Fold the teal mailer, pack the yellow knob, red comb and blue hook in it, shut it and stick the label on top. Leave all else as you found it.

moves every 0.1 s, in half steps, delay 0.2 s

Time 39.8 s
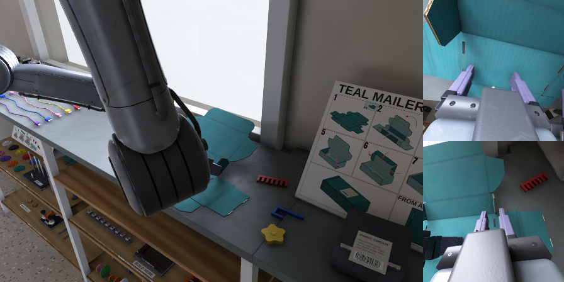C531 R499631429550566556575500434027e484553324 L464641445500600500573500432083e384556418

R494498467474500524500
R498502470474500522500
R500502472474500522495
R500502472472500524500
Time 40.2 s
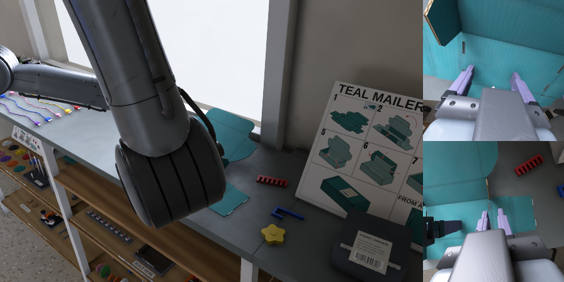C531 R495629421537583541575500434018e488551317 L464641445500600500573500432083e384556418

R502502472472500524496
R502502470474500524495
R500504468474500522500
R499506462472500522497
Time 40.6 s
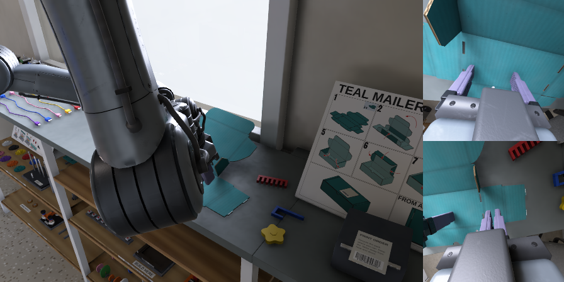C531 R496629415521595523575499434009e481552315 L464641445500600500573500432083e384556418

R500516454476500520500
R498526448481500517500
R498530454487500509500
R496526468496500504500
